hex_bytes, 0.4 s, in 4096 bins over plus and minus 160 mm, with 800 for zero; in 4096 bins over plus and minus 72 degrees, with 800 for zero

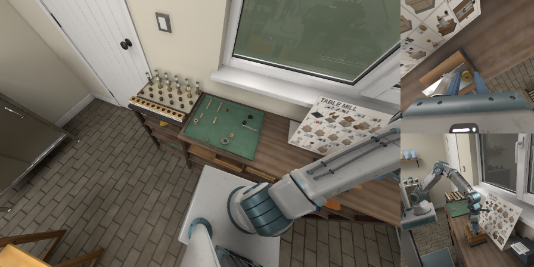R 769 627 151, 1 100 0, 59 0 -81, 33. Base. Camera 755, 0 87 50, 100 0 0

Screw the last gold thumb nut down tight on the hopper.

8047FD8028008007F7F88800800800
